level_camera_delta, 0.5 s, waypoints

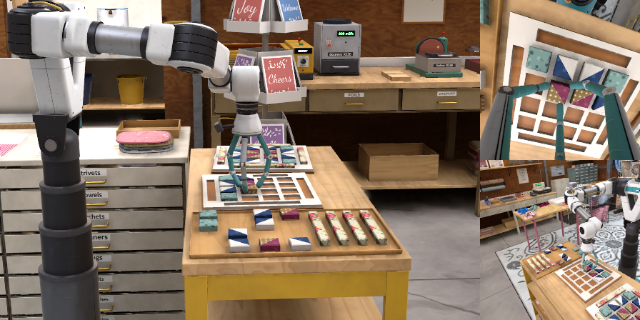R 17 571 1904, 0 100 0, 19 0 98, 49, tips 0 -30 199, 26 15 199, -27 16 199. Base. Camera 605, 0 25 97, 100 1 0

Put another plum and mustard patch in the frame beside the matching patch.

R499504499500500500486t500501500i498499500m502499500 B500500500
